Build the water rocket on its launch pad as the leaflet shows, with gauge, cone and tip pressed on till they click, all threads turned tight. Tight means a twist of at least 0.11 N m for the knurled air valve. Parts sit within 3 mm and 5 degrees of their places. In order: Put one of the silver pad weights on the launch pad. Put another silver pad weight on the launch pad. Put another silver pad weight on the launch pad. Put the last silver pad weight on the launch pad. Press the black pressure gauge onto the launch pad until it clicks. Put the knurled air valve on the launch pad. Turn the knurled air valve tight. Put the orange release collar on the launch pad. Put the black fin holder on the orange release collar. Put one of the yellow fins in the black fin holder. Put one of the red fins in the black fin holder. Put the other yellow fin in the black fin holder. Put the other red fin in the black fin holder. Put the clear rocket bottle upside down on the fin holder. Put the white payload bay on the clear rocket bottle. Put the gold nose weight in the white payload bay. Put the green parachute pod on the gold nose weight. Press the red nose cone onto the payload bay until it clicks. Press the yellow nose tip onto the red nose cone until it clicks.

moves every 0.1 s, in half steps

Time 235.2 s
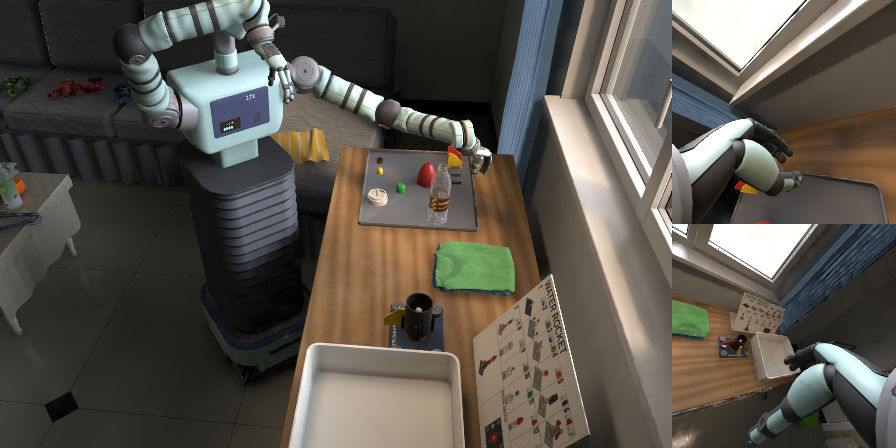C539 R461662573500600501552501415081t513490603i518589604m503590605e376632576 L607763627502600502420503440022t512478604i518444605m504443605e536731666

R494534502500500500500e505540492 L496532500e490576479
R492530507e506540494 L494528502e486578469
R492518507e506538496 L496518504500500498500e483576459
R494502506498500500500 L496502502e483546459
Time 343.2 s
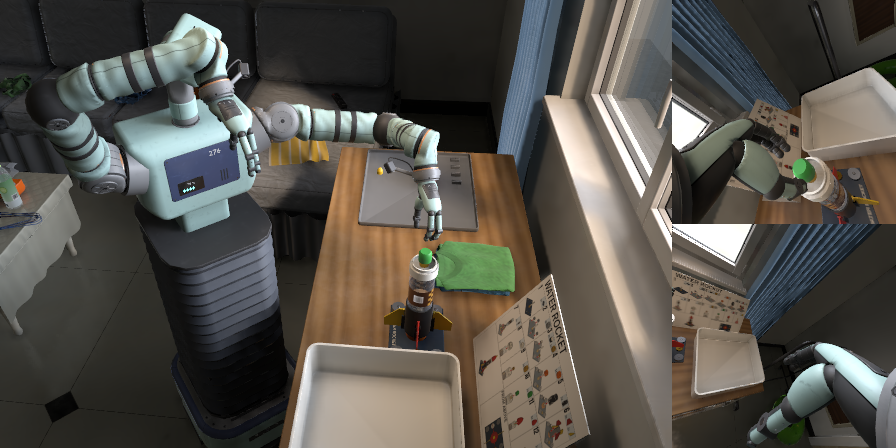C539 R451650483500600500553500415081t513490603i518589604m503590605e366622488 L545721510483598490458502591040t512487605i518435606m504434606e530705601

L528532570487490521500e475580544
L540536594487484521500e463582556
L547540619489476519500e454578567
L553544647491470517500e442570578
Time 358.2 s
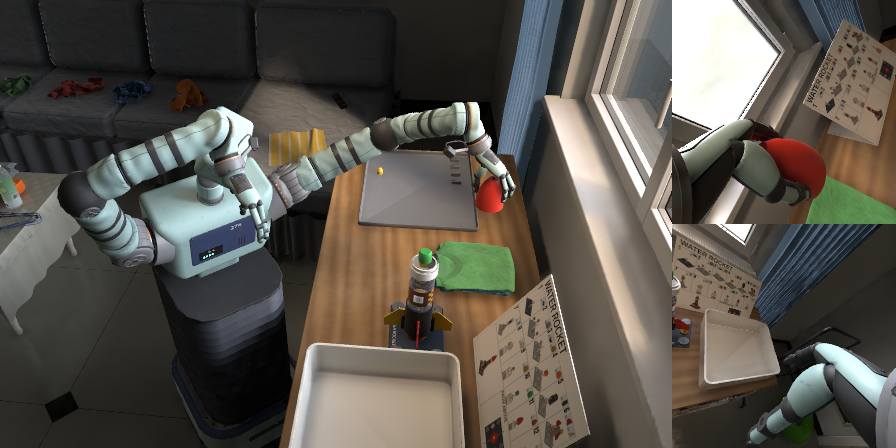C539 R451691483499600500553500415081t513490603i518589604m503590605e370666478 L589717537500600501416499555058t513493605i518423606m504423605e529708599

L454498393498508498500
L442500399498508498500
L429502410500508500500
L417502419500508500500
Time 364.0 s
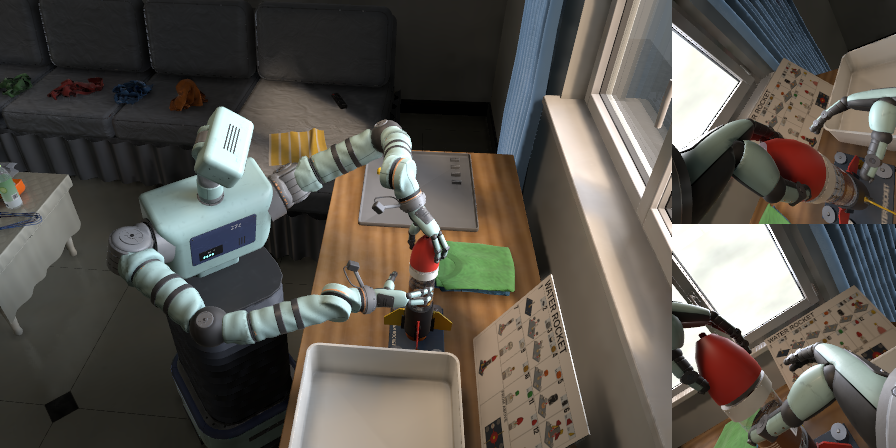C539 R538747492558521579581500441081t513491603i518588604m503589605e421749464 L546733504498600499422499563058t513493605i518423606m504423605e529705593

R496496500502500500500
R494496500
hold
hold
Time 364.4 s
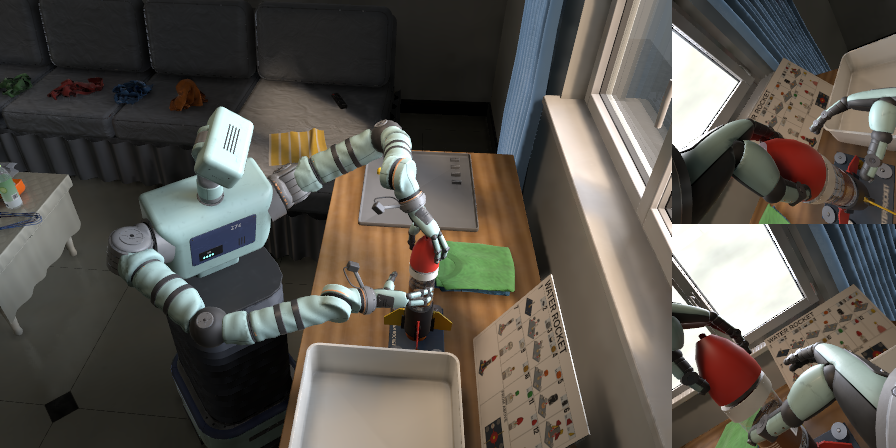C539 R538747492558520579581501441081t513491603i518588604m503589605e421749464 L546733504498600499422499563058t513493605i518423606m504423605e529705592

hold
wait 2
R492494504
R490492505
hold
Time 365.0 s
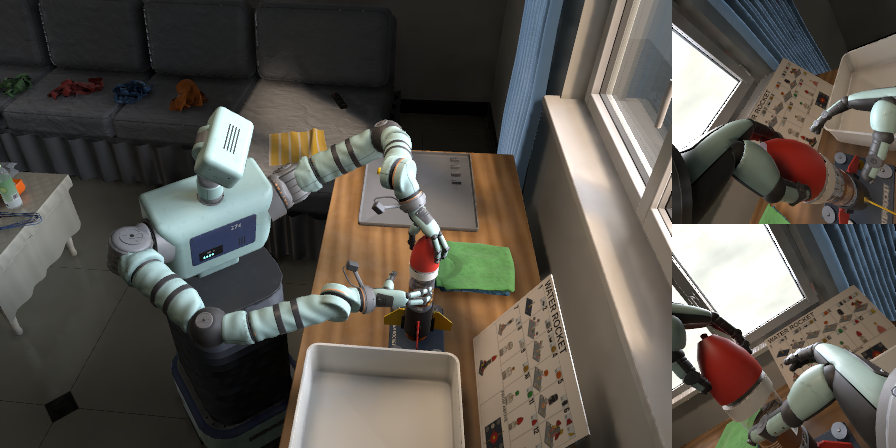C539 R538747492558520579580501441081t513491603i518588604m503589605e421749463 L546733504498600499422499563058t513493605i518423606m504423605e529705593

hold
hold
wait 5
R503496516
R514496529
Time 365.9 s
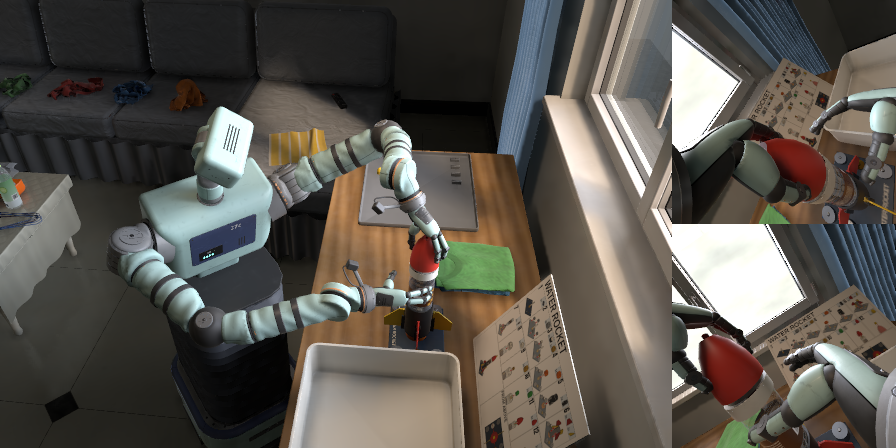C539 R538746494558520579581500441081t513491603i518588604m503589605e422749464 L546733504498600499422499563058t513493605i518423606m504423605e529705593

R520496537
R520496539
R516496535
R510494527
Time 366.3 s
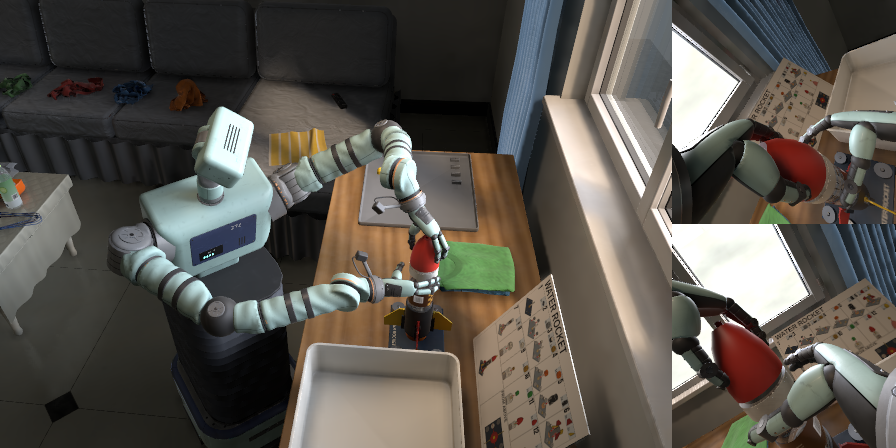C539 R543747500558520579581501441081t513491603i518588604m503589605e427747471 L546733504498600499422499563058t513493605i518423606m504423605e529705592

R503494518
R499496514
hold
hold
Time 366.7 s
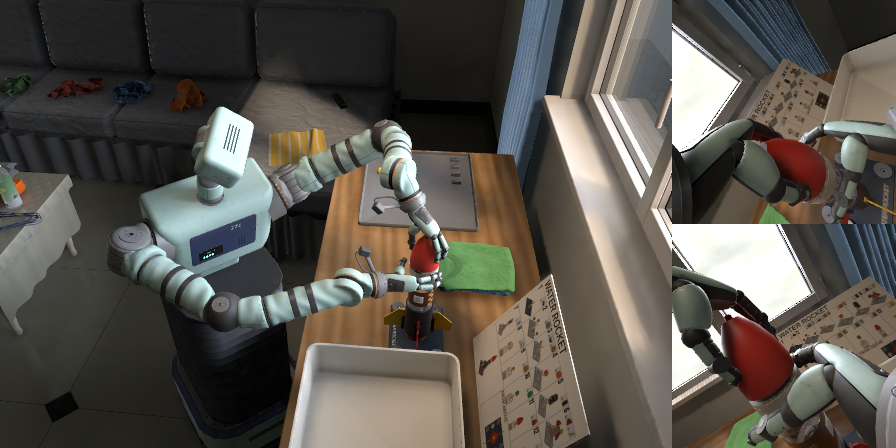C539 R545746504558520579581501441081t513491603i518588604m503589605e428747473 L546733504498600499422499563058t513493605i518423606m504423605e529705592

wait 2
Rt500509501i500491501m500495500
Rt500514501i500486501m500489500
Rt500508501m500488500
Rt500506500i500501500m500490500
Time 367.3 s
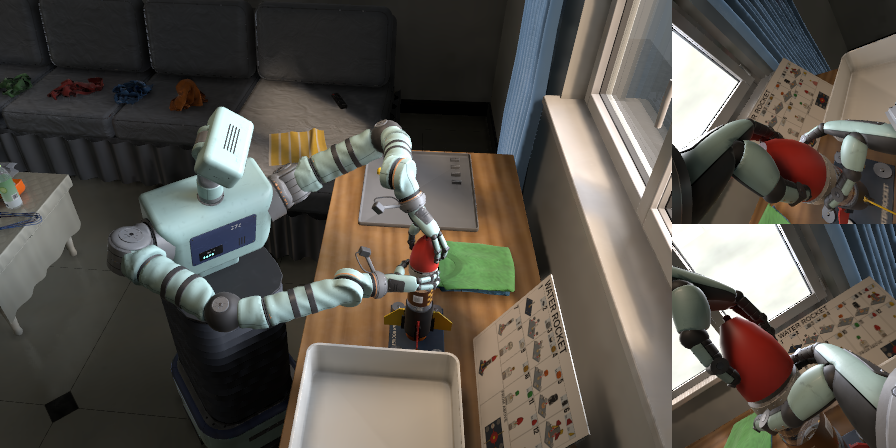C539 R545746504558520579581501441067t513501604i518579605m503580605e428747473 L546733504498600499422499563058t513494605i518424606m504423605e529705592

Rt500506501i500496501m500499500 Lt500475496i499512500
Rt501521499i500486501m500496500
Rt502534495i499475499m500490499
Rt502539493i499472498m500486499
R494496502i499472498
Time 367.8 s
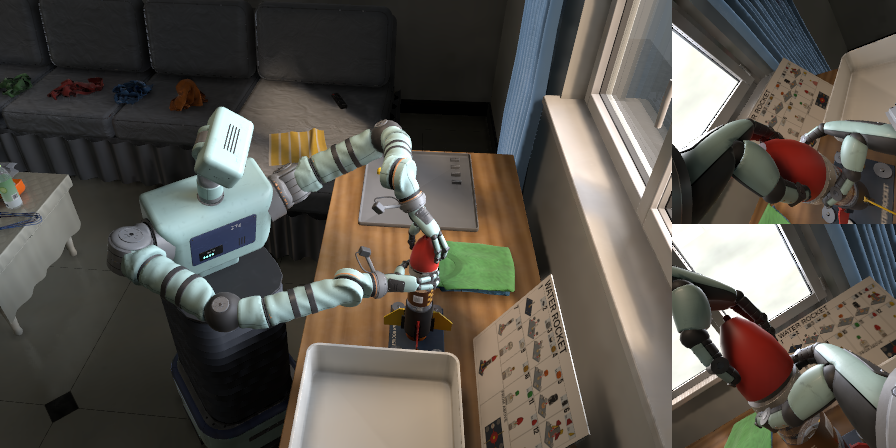C539 R545746504558520579581500441063t513504605i518579605m503580605e428747473 L546733504498600499422499563058t512493605i518424606m504423605e529705592

Rt502536493
Ri499473498 Lt501477497
Rt502535494i499474498
Rt502533494i499475498m500488499
Rt502532495i500476499 L496498502
Rt502531495i500477499 L496502502
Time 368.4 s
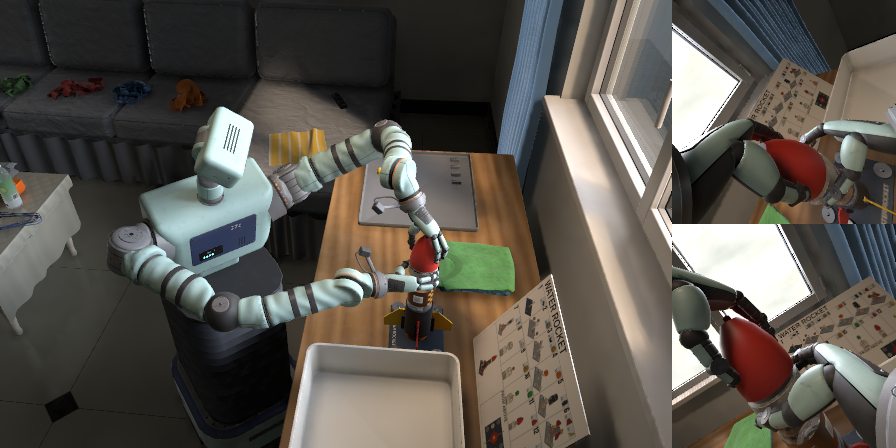C539 R545746504558520579581500441063t513503605i518578605m503579605e428747473 L546733504498600499422499563058t512494605i518424606m504423605e529705593

Ri500478499m501490500 L498508500
R494494502t502530496 L498510500
R494490502t501529496i499479499 L496512502
R494488502t502527497i499480500 L498514502
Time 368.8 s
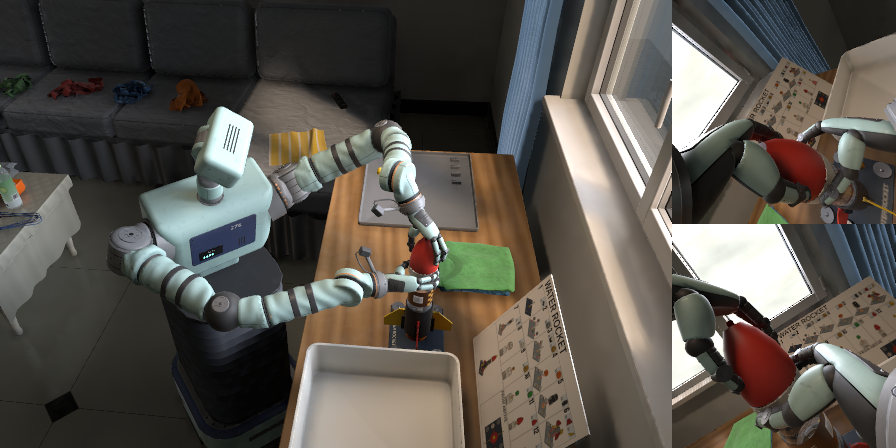C539 R545746504558520579581501441063t511503605i517579605m503580605e429747473 L546735504499600499422500563058t512494605i518424606m504423605e529706593

R494486502498500498500t503525498i500481500m500491500 L498518500
R494484502t505524498 L498522500
R494482502t507527497i501479499m501490499 L498524502t501476497m500508500
Rt509530496i502477499m501488499
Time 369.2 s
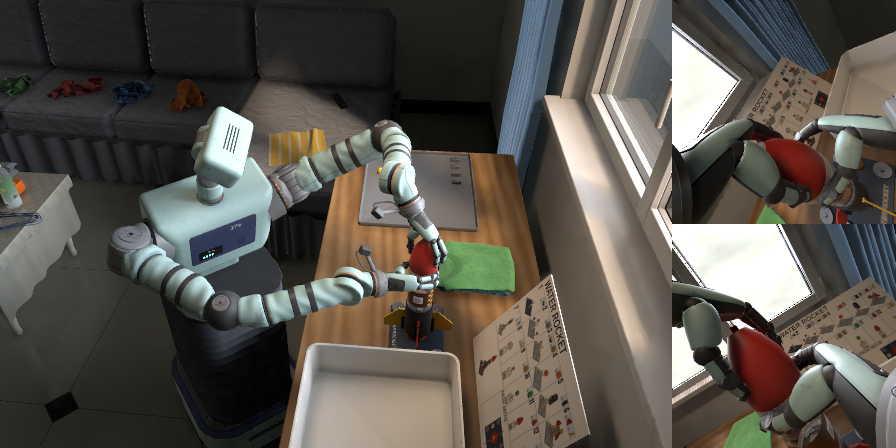C539 R546746504558521579580501441063t507504604i515579605m502580605e429746473 L546737504499600498422500563058t513495604i518424606m504424605e529706594

R494486502t507532495 L498514502t501476497
R494490500m501489499 L498504502
R494492500t506531496i502478499 L498496500i500511501
R492496502t506529497i501479500 L498490500t501477497
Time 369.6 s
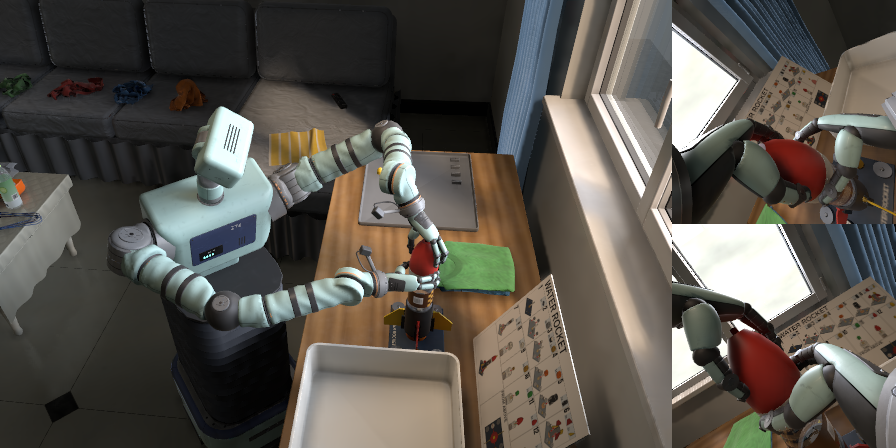C539 R546746504558521579581501441063t508504604i516579605m502580605e429746473 L546736504499600499422500563058t512494604i518424606m503424605e529706593

Rt505527498i501481500m501491500 L496488502
R492498502t503525498i501482500m501492500 Lt502475497i499512500m500509499
Rt501524498 Lt502473496i499514500m500510499
Rt501528497i500480500m500491500
Rt500530496i500479500m500490500
